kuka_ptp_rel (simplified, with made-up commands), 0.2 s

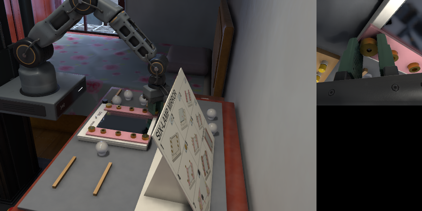R joints 0 41 93 0 46 -135, 556 3 56, -1 0 -100, -71 -71 1, 24. Torso joints 440. Base. Camera 716 -966 599, -13 87 -47, 98 18 6

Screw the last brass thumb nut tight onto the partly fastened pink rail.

PTP_REL {A1 -0.06, A2 -0.07, A3 0.10, A4 -0.03, A5 0.00, A6 -0.31}
GRIP(14.2)
